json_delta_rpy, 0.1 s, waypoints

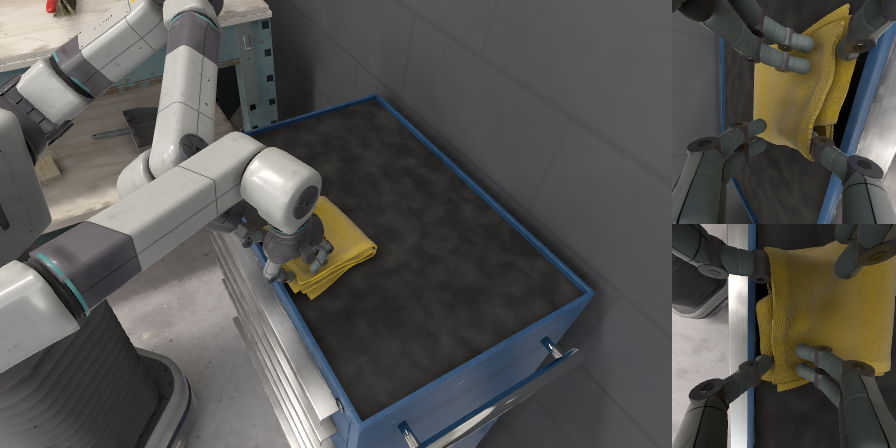R 620 157 990, -2 22 -98, 63 76 16, 25, tips 0 -21 144, 12 21 146, -12 21 145. L 562 227 1014, 54 51 -67, -42 -53 -74, 37, tips 0 28 146, 12 -27 147, -12 -27 147. Camera 789 -274 1605, -17 65 -74, 96 27 3

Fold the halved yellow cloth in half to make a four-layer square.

{"right": {"position": {"x": 2.9, "y": 4.0, "z": 0.0}, "rotation": {"roll": 1.9, "pitch": -1.3, "yaw": 0.0}, "grip": 0.00, "thumb": {"thumb_x": 0.0, "thumb_y": 16.8, "thumb_z": -5.3}, "index": {"index_x": 0.0, "index_y": -14.5, "index_z": -3.8}, "middle": {"middle_x": 0.0, "middle_y": -14.1, "middle_z": -3.6}}, "left": {"position": {"x": 0.1, "y": 0.3, "z": 0.0}, "thumb": {"thumb_x": 0.0, "thumb_y": -0.1, "thumb_z": -0.4}, "index": {"index_x": 0.0, "index_y": -0.6, "index_z": -0.1}, "middle": {"middle_x": 0.0, "middle_y": -0.3, "middle_z": 0.1}}}
